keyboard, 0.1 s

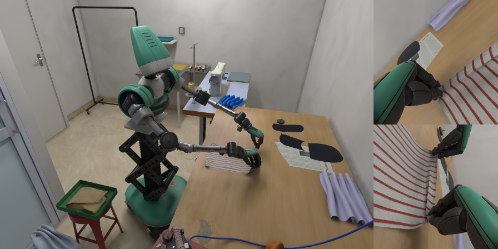R 377 878 1013, 49 84 -21, 60 -15 79, 0, tips 16 43 123, 22 51 126, 5 44 124, -13 47 121, -28 49 110. L 446 883 1212, 14 99 -6, -91 15 40, 0, tips 17 -46 125, 21 -55 127, 4 -44 124, -13 -47 122, -27 -49 109. Base. Camera 1731, -1 51 86, 100 1 0

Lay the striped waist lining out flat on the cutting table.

R> d6 f6 s2 L> d5 f6 s3 k1
